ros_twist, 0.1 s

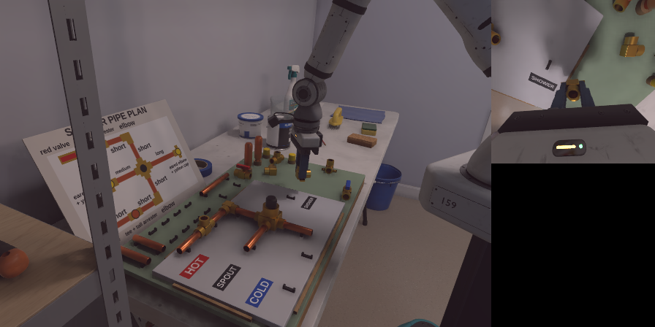R 242 -403 108, 0 -1 -100, -41 -91 1, 23. Base. Camera 832 246 509, -49 -77 -40, -85 52 3

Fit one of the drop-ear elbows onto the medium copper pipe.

twist: {linear: {x: 0.218, y: 0.130, z: 0.091}, angular: {x: 0.04, y: 0.01, z: 0.70}}
gripper: {position: 0.000}
cmd_vel: {linear: {x: 0.000, y: 0.000}, angular: {z: 0.00}}
